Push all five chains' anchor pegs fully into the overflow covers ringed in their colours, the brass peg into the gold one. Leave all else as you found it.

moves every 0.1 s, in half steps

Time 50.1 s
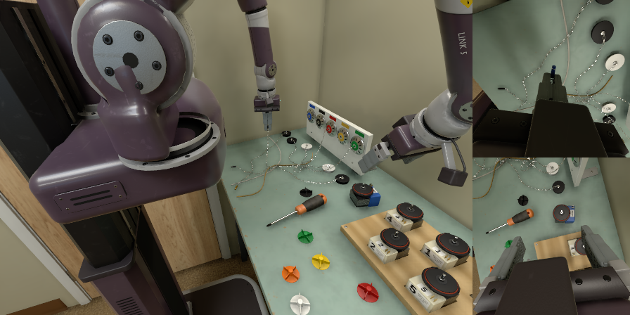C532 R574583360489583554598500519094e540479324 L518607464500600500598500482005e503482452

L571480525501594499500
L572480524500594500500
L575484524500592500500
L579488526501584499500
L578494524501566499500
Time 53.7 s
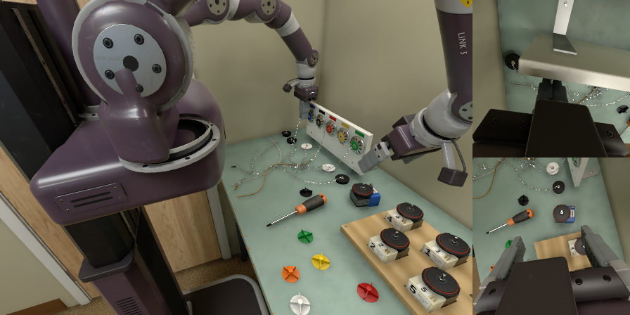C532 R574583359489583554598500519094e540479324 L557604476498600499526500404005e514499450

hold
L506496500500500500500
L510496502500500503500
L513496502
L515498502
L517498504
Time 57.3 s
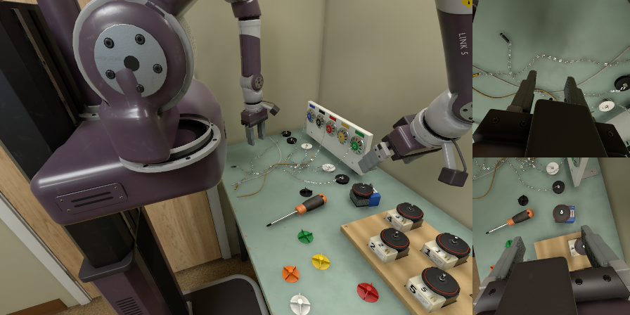C532 R574583360489583554598500519094e540479324 L504613450500600500570499572048e499485447

L484502491
Le469506474
L500500500
L485508492499480501500
L456524478500442500500
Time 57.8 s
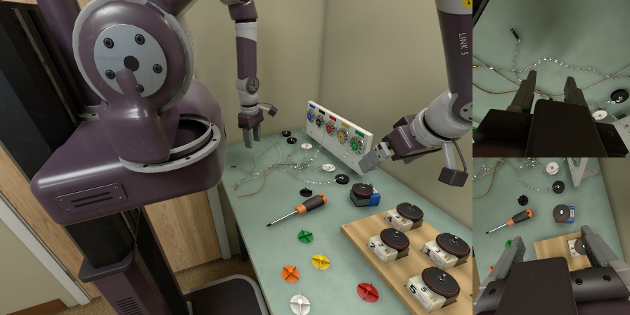C532 R574583360489583554598500519094e540479324 L502613449500600500562500578048e498486447

L440536468500420500500
L440544468500420500500
L452540473500432500500
L467528481500452500500
L479516489500472500500
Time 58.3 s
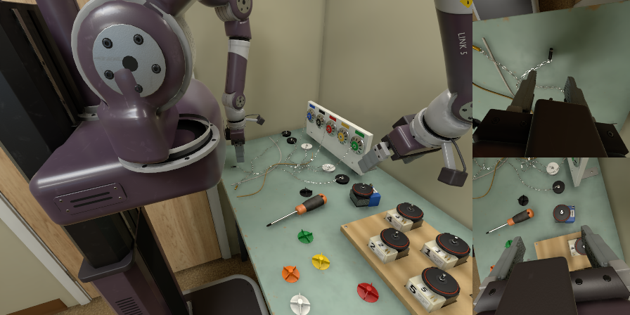C532 R574583360489583554598500519094e540479324 L488624441500600499499501600048e496497449

L489506494
hold
hold
hold
L483510496503504500472
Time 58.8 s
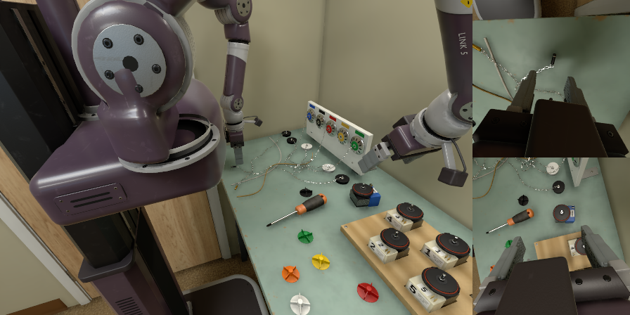C532 R574583359489583554598500519094e540479324 L487625441500600500495500600048e496499449

L469524493503506500500
L468530491501506499500
L476530494500504500500
L487520498
L497510500
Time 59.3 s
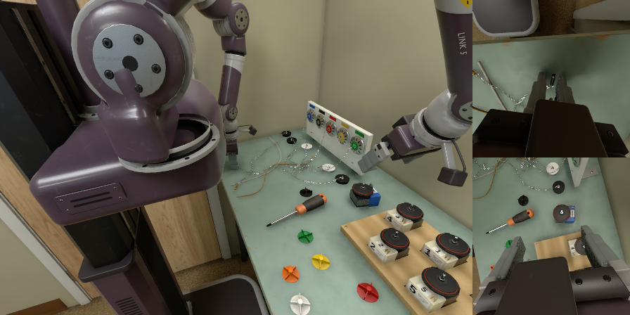C532 R574582360489583554598500519094e540479324 L481632439500600500499500600020e493507452

L507502499
L514500498
L517498498
L516498500
L511498501
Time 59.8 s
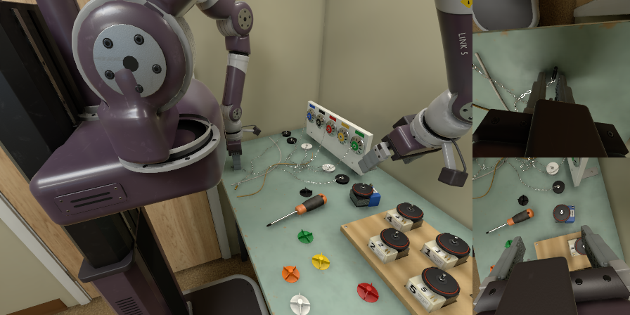C532 R574583359489583554598500519094e540479324 L485632439500600500498500600020e496507449

L504498499
hold
hold
L500500500500502500480
hold
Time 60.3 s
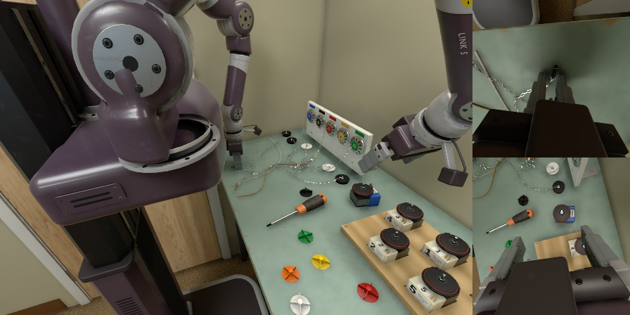C532 R574583359489583554598500519094e540479324 L485632439500600500499500600007e497507449

L499498499
hold
hold
hold
L497476500500502500500
L500450500500510500500
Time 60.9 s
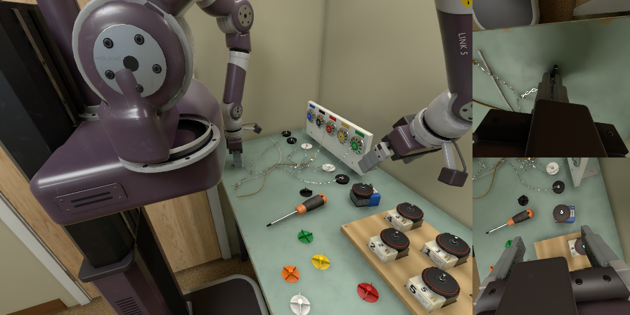C532 R574583360489583554598500519094e540479324 L485631439500600500500500600006e496505449

L513426502500528500500
L527416506500548500500
L546434510500570500500
L563460516499588501500
L573474518499596501500
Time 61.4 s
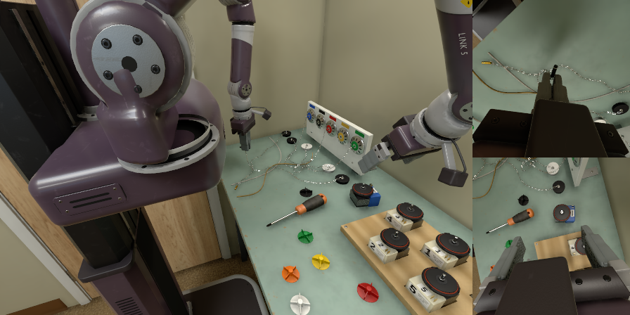C532 R574583359489583554598500519094e540479324 L497613442500600501557500582006e499487444

L574478520500596500500
Re499500499 L571480520500594500500e526484493
L571480520499594499500
L564482518500586500500
L557484516500578500500
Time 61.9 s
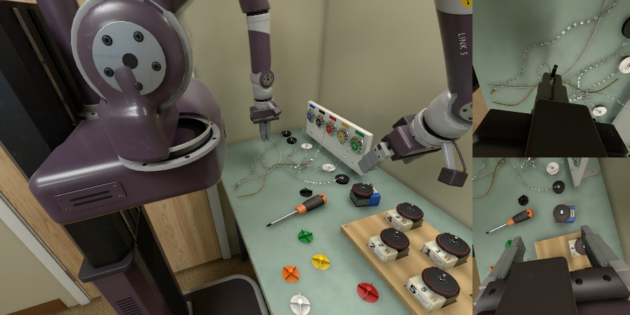C532 R574583359489583554598500519094e540479324 L516609448500600500599500513006e505482442

L556484515501576499500
L556484515500576500500
L559484515500578500500
L564482515499584499500
L570480518500592497500
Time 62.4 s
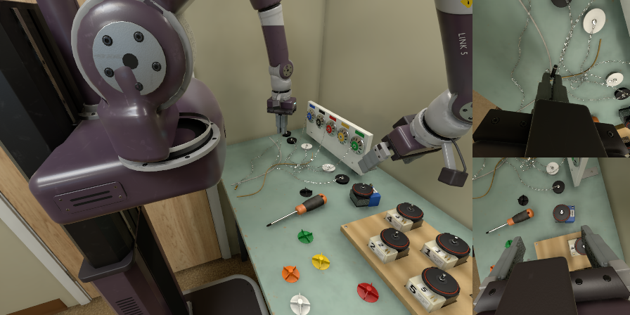C532 R574583359489583554598500519094e540479324 L532605452500600500581500442006e509482441

L575482521501592499500
L580486520501586499500
L580492520500566500500
L575500521500544500500
L564504518501528499500
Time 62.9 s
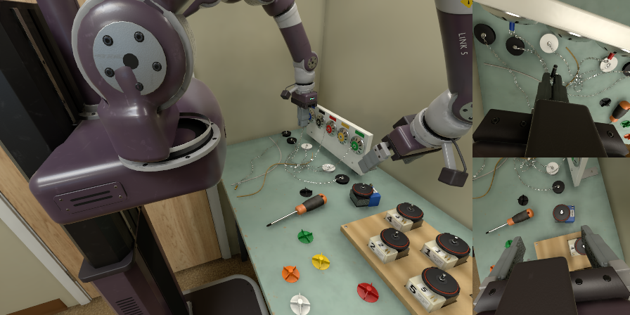C532 R574583359489583554598500519094e540479324 L551603457499600500535500406006e515488440

L548504511500518497500
L524500506500508497500
L507498502
hold
hold
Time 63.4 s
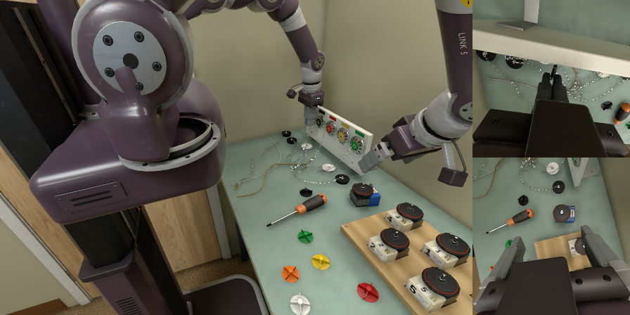C532 R574583359489583554598500519094e540479324 L558604459500600500527500404006e517493440

hold
hold
hold
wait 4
L504500499501490499500
L510502499501482499500
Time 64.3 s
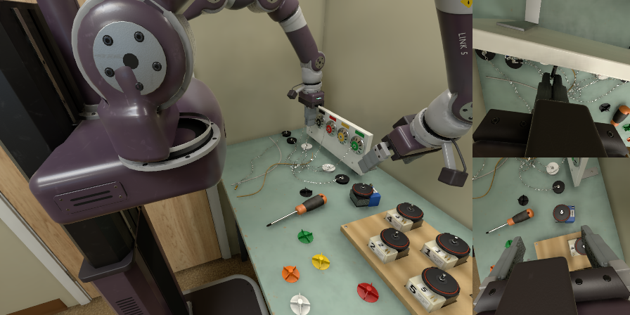C532 R574583359489583554598500519094e540479324 L559604459501600500532500405006e517493440

L510500499501486499500
L508498500
L506498500
L504498502
L504498502
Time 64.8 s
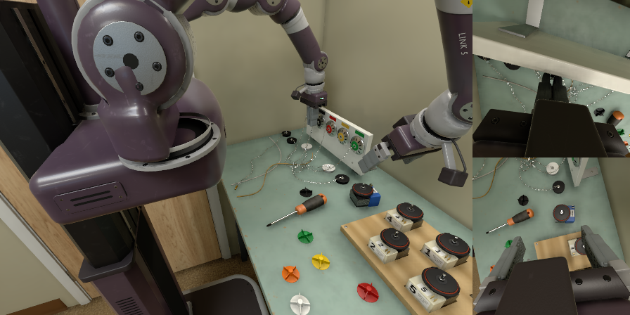C532 R574583359489583554598500519094e540479324 L561605459501600501536500407006e518495440

hold
L503498500
hold
hold
L505496503500500500500
L510496502
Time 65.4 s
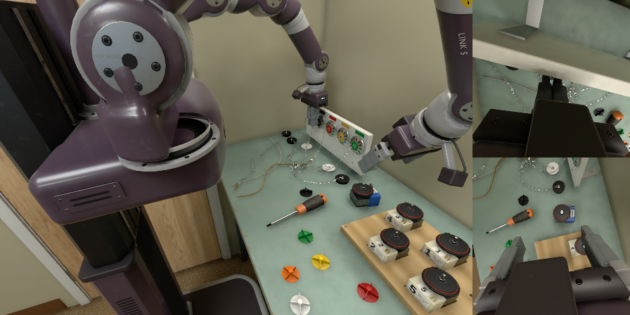C532 R574583359489583554598500519094e540479324 L561605460500600500536500407006e518496440

L514496504500500500500
L515496505
L515496505
L517496507
L515496505
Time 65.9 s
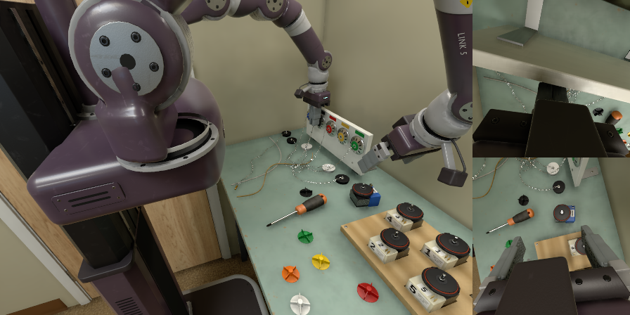C532 R574582359489583554598500519094e540479324 L563605460498600500536501407006e519498440

hold
L508496503
L503496503
L501496501
hold
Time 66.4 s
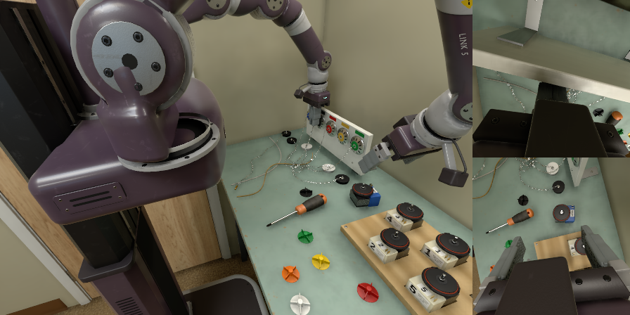C532 R574583359489583554598500519094e540479324 L563605460499600500535501406005e519497440

hold
L501496501500500497513
hold
L500498500
hold
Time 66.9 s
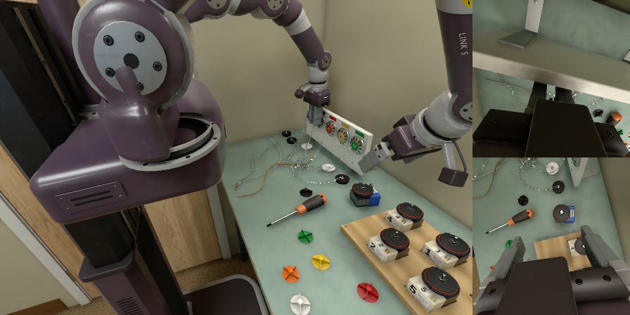C532 R574583359489583554598500519094e540479324 L564604460500600500535500406018e519497440

L496498498
L485500495500504500500
L475500493500510500500
L471500494500514500500
L473500494500512500500
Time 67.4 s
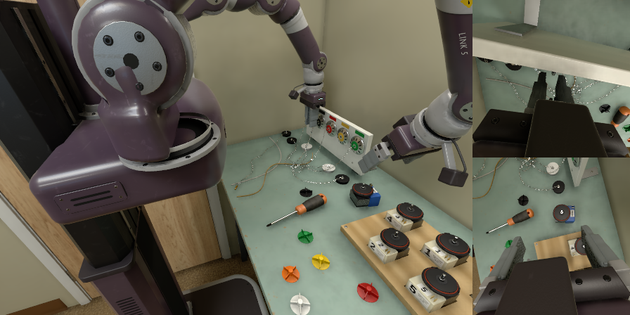C532 R574583359489583554598500519094e540479324 L559605459500600500528500404018e518494440

L483500496500508500500
L492500497
hold
L497498500500500500482
hold
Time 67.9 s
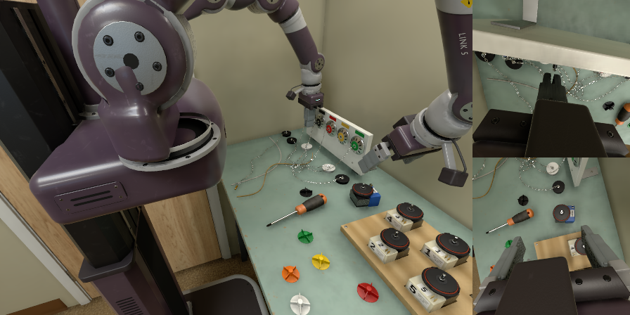C532 R574583359489583554598500519094e540479324 L558605459500600500526500403000e517493440

hold
L499498499
hold
L504500502
L510500502
L513500502
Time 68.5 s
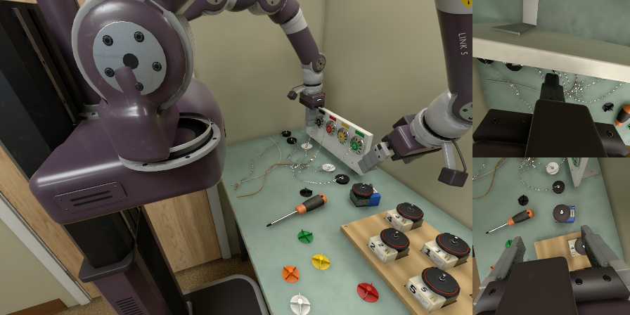C532 R574583359489583554598500519094e540479324 L559605459500600500526500403000e517494440

L510500502
L514496504
L517496504
L521498505
L522498507
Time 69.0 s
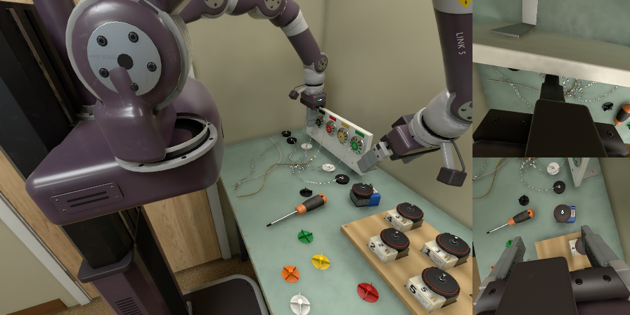C532 R574582359489583554598500519094e540479324 L559606459498600499526500403000e518497440

L522496507
hold
L518496505
L511496503
hold
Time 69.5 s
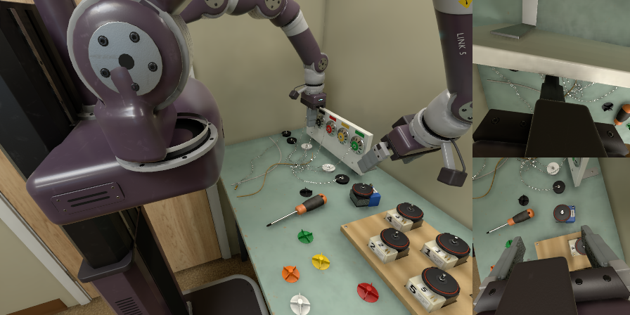C532 R574582359489583554598500519094e540479324 L560606459498600500526500403000e518497440

hold
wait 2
L510496502
L507494502
hold
hold
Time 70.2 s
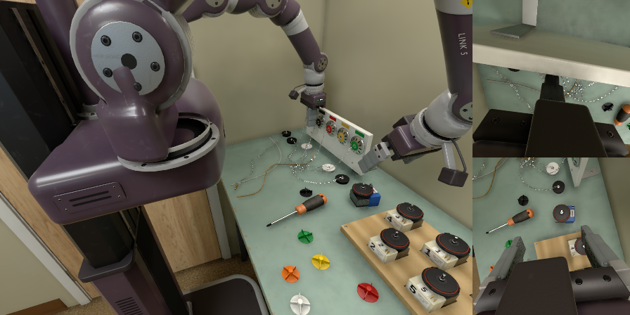C532 R574583359489583554598500519094e540479324 L560606459499600500526500403000e518496440

L511494503
L514494504
L518494505
L521494505
hold
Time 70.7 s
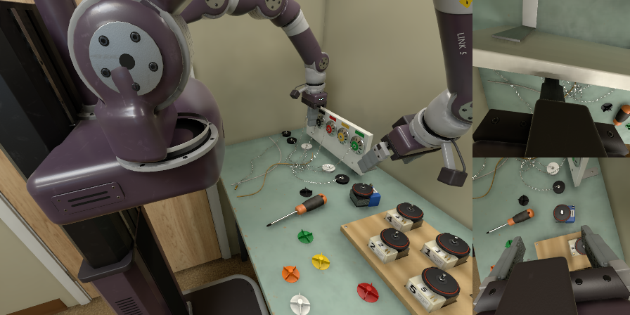C532 R574582359489583554598500519094e540479324 L561605460498600500526500403000e518497440

hold
L510496502
L504496502
L503496500
hold
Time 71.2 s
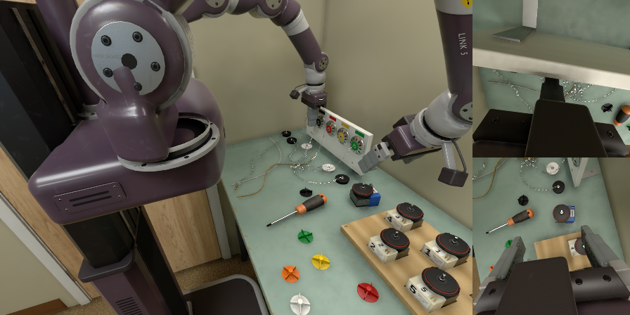C532 R574583359489583554598500519094e540479324 L561605460499600500526500403000e518496440

hold
hold
L482492495501500499514
L455488486501500499534
L425488476500508500500
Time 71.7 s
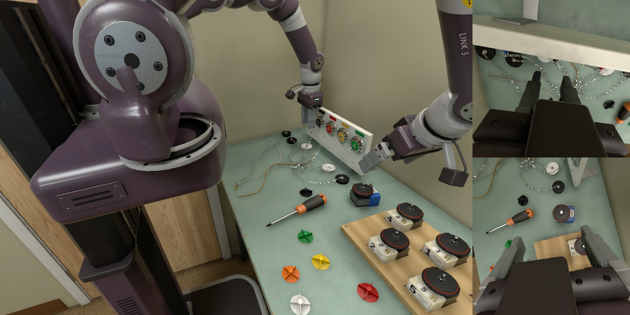C532 R574583360489583554598500519094e540479324 L557604458500600501526501403034e517492440

L407488468500520500505
L401498454500548500500
L400512442499574501500
L402520435500590503500
L405522435501594501505
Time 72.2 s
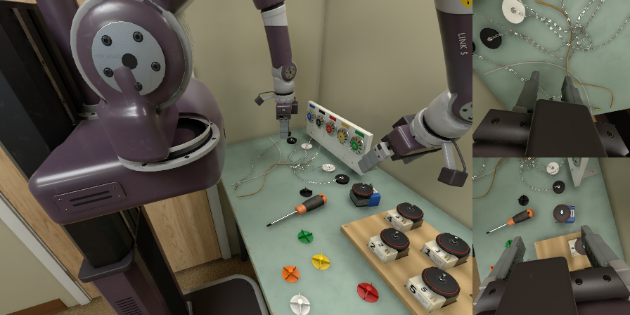C532 R574582359489583554598500519094e540479324 L532606446500600501476501403039e511482436

L406522434499596501500
L405522435499596501500
L403522436500596500500
L405522435501596501504
L405530435501594501500
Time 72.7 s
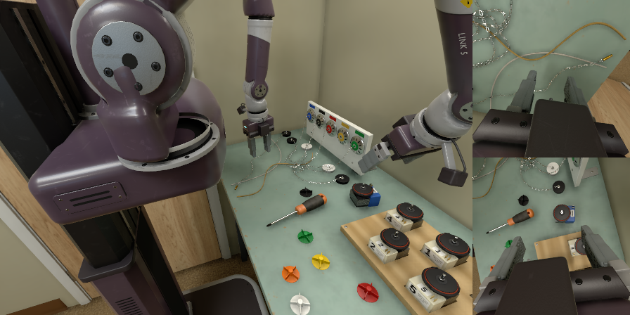C532 R574582359489583554598500519094e540479324 L504612427500600501406500466048e508484429

L409538437499592501500
L418546444499584501500
Re500504500 L432548453500570500500e545582466
L447540464500552500500
L463528477500534500500
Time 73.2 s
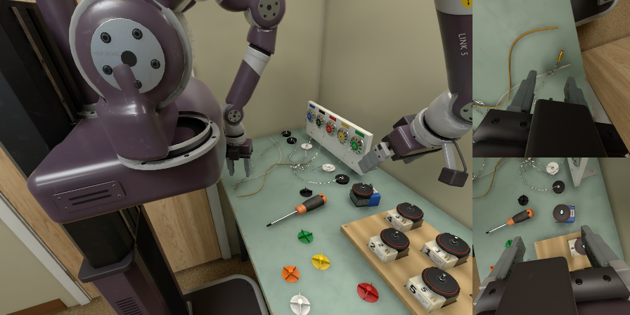C532 R574583359489583554598500519094e540479324 L487624414499600501404499529048e515501419

L481514488499516499500
hold
hold
L499500501500500500500
hold
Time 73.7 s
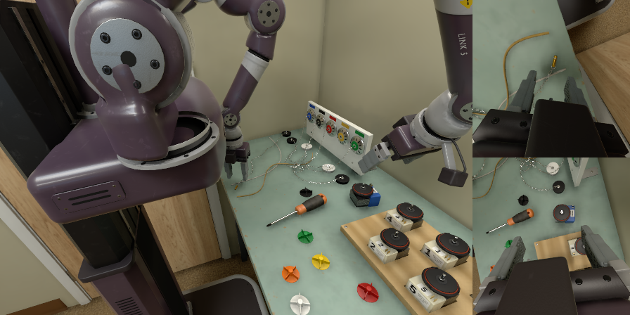C532 R574583359489583554598500519094e540479324 L485625413500600500406500534048e515505417

L500498500
L500500497500500500473
L494510481
L489520464500502500500
L489528464
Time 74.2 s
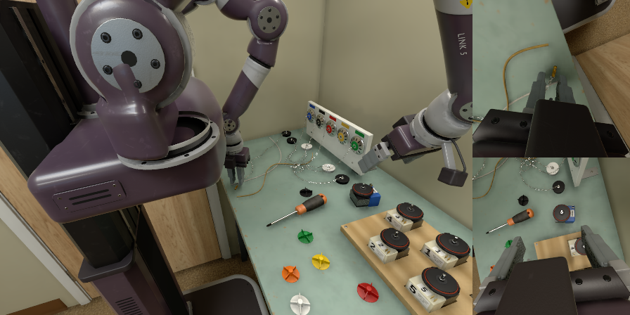C532 R574583359489583554598500519094e540479324 L484628408500600501406499534021e515507410

L493530474
L494522487
L497510497
L501502510
L504500520
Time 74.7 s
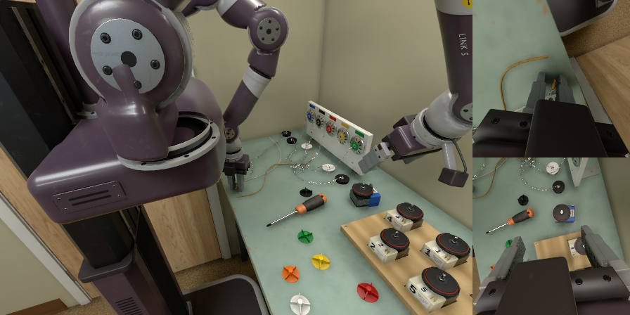C532 R574583359489583554598500519094e540479324 L484632407500600500406500534021e515512406

L506500524
L507498523
L505498517
L502498509
hold
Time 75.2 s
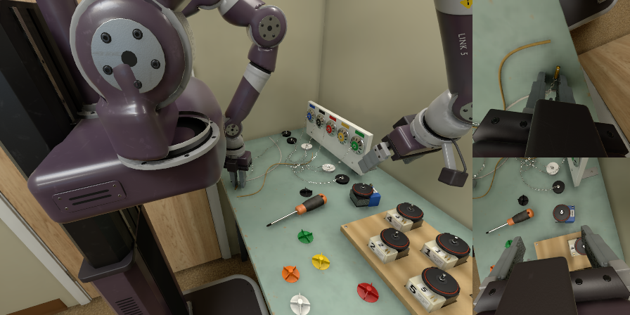C532 R574583359489583554598500519094e540479324 L486632411500600500406500534021e515512414

hold
L497500500500500500479
hold
hold
hold
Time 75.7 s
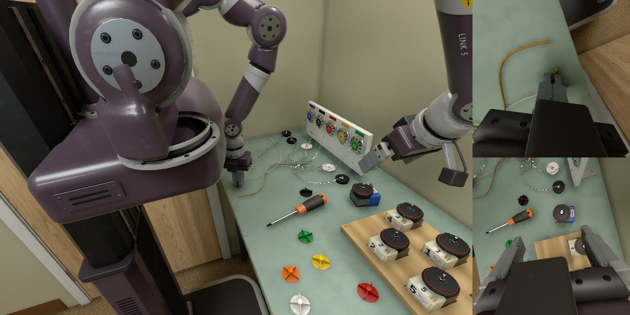C532 R574583359489583554598500519094e540479324 L486632411500600500406500534005e515512415

hold
hold
L499476501499498499500
L501452501499494499500
L513430502499480499500
L527420503500466500500
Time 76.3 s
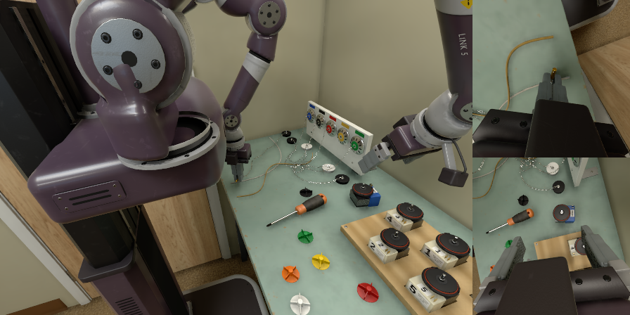C532 R574583359489583554598500519094e540479324 L486626412500600499405500531005e515502416

L558432508500444500500
L586452512500422500500
L600468516499412501500
L605474516499410501500
L605474516500410500500
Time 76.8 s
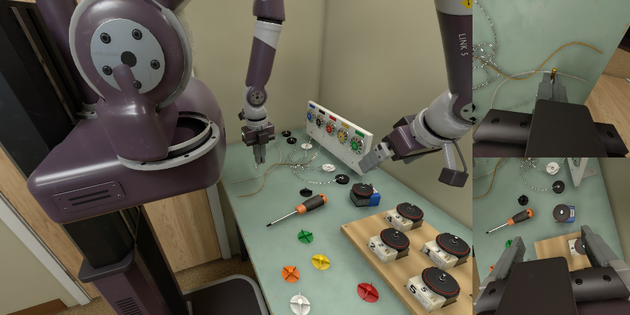C532 R574583359489583554598500519094e540479324 L509611415500600500408500461005e515484416

L598476514500414500500
L573482510499436499500
L545488508499460499500
L532490506499472499500
L531492505499472499500
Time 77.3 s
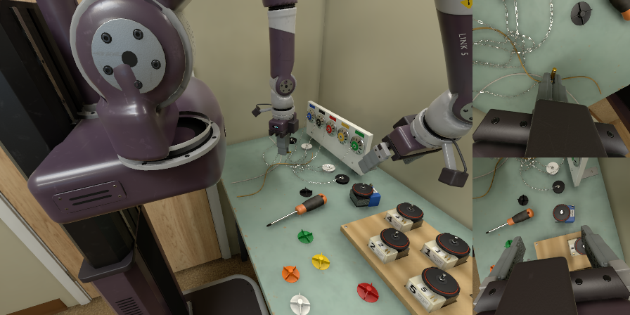C532 R574583359489583554598500519094e540479324 L527607418500600500441500419005e517480417

L528492504499472499500
L529492506500474500500
L545488505500462500500
L570484510500436500500
L591480512499422499500
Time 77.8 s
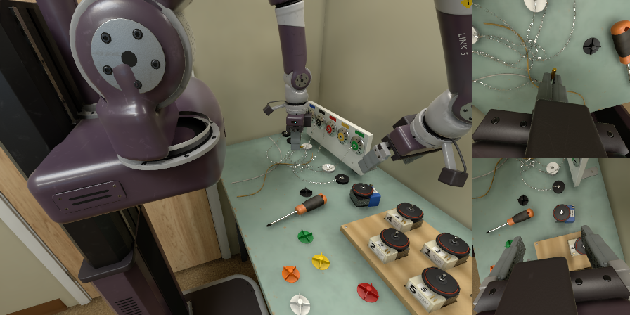C532 R574583359489583554598500519094e540479324 L536605419500600500467500406005e518480417

L597482516499428499500
L591490518499442499500
L581496519499460499500
L568502517501474499500
L553504514501484499500
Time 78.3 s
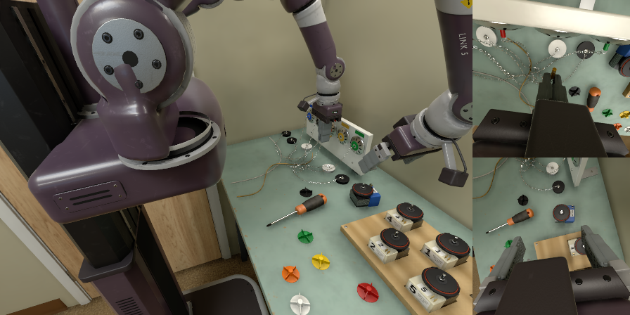C532 R574583359489583554598500519094e540479324 L562603424500600500522500402005e523488419

L535502509500490497500
L515500505
hold
hold
hold
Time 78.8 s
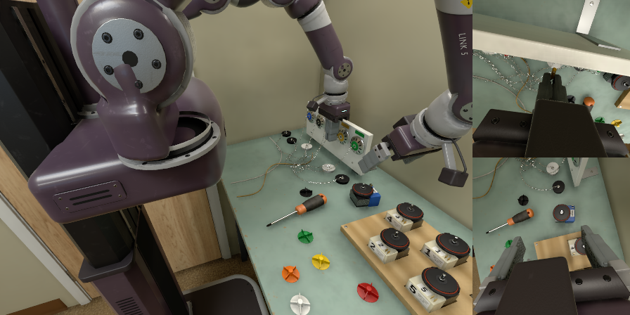C532 R574583359489583554598500519094e539479324 L567604426501600500527499404005e524491420

hold
hold
L500502500498500510500
L501506501496500520500
L504506502494500524500
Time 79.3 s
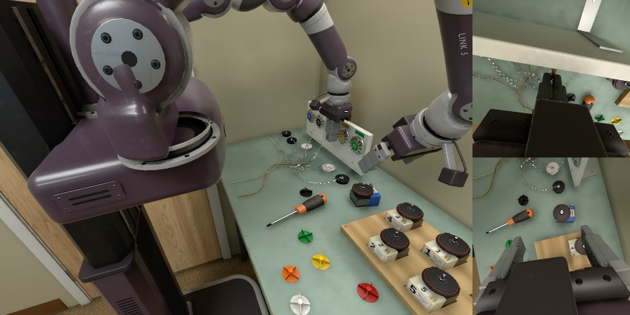C532 R574583359489583554598500519094e540479324 L568604426494600498527500404005e525495420

L501506501495500521500
L500504500495500512500
L497500500498500504500
hold
hold
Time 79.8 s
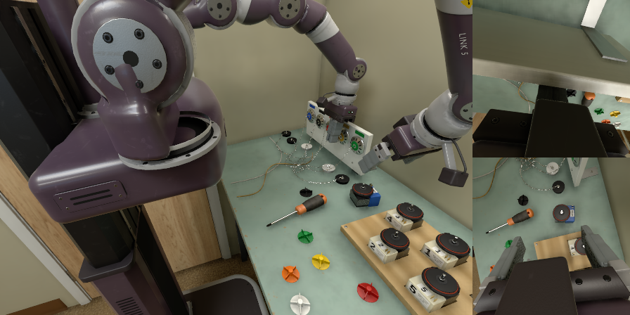C532 R574583359489583554598500519094e539479324 L568606426483598495527500404005e527502421

hold
hold
hold
hold
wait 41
L501498501
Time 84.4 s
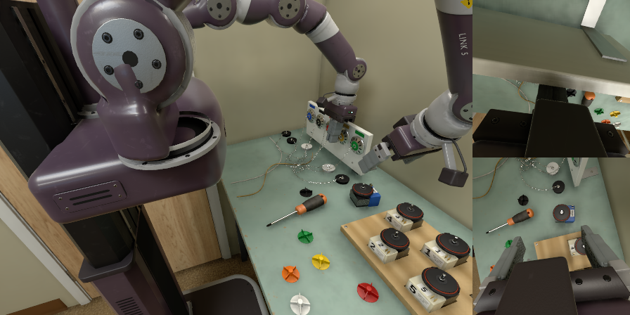C532 R574583359489583554598500519094e540479324 L568606426483598495527500404005e527502421

L505498503
L507498502
L507498502
L504498502
L504496502
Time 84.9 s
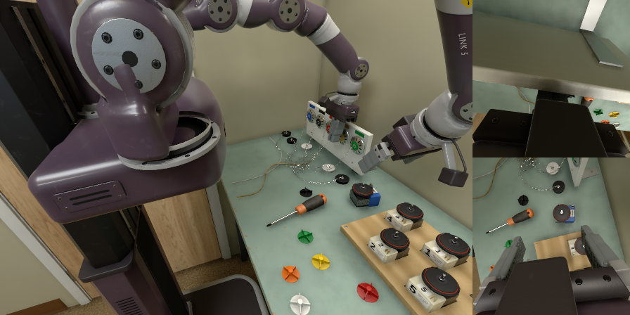C532 R574583359489583554598500519094e540479324 L570606427483598495527500404005e527504421

hold
hold
hold
L501498501500500497507
L500496500
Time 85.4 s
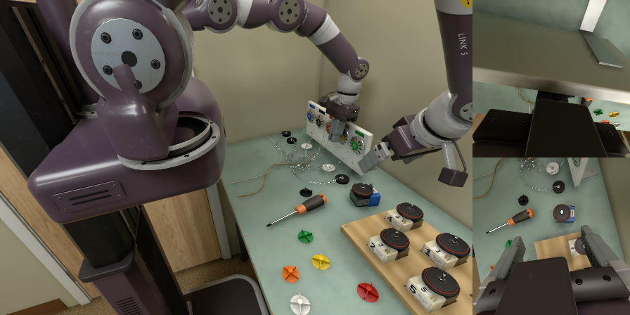C532 R574583359489583554598500519094e540479324 L570606427483598495527500404005e527505421

hold
L500492500
hold
L500492500500500497500
L501494501502500493500
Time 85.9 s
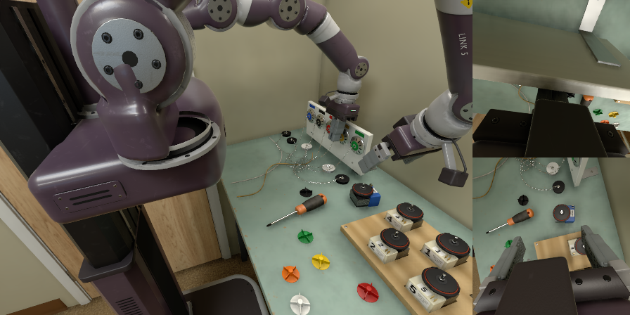C532 R574583359489583554598500519094e540479324 L570605427484599495527500404005e527503421

L503494500502500490500
L503496500502500490500
L501498501503500489500
hold
L500496500
